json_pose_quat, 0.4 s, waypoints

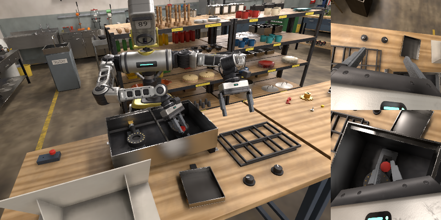R 453 170 133, 38 43 -82, 75 -66 -1, 26. L 530 394 256, 57 10 -82, 17 -98 0, 107. Base. Camera 1240 114 689, -87 -2 -50, 1 100 -6
{"right": {"position": [0.453, 0.170, 0.133], "rotation": [0.126, -0.870, -0.390, -0.274], "gripper": 0.026}, "left": {"position": [0.530, 0.394, 0.256], "rotation": [0.026, -0.950, -0.083, -0.301], "gripper": 0.107}, "base": [0.000, 0.000, 0.000]}

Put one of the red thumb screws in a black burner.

{"right": {"position": [0.469, 0.189, 0.123], "rotation": [0.123, -0.871, -0.388, -0.275], "gripper": 0.000}, "left": {"position": [0.529, 0.394, 0.256]}, "base": [-0.001, 0.000, -0.001]}
